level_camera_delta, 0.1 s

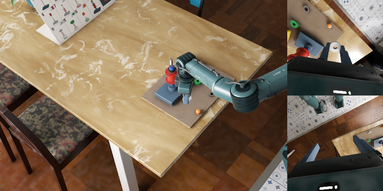R 507 1209 1313, 0 100 0, -79 0 -61, 110. L 43 1417 1119, -1 100 0, -25 0 -97, 32. Camera 1573, -7 78 63, 100 9 0

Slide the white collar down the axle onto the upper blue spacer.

L496450513500500500468
